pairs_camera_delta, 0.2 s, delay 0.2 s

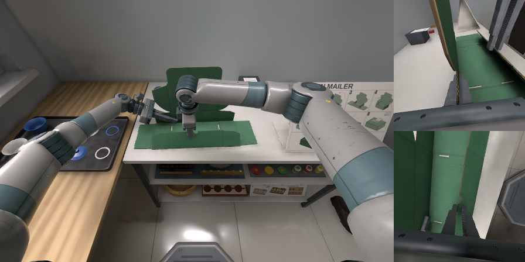R -31 5 738, -1 52 85, 5 85 -52, 15. L -112 -57 846, 88 28 37, 3 76 -65, 2. Base. Head 0 49. Camera 624, 0 -66 -75

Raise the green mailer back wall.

R: position x=+61 y=+36 z=-88 rotation rx=-9.0 ry=-4.0 rz=+3.6 grip=-3 | L: position x=+1 y=+13 z=+3 rotation rx=-0.8 ry=+1.0 rz=+1.6 grip=-2 | base forward=+0 left=+0 turn_left=+0.0 | head pan=+0.2 tilt=+0.0
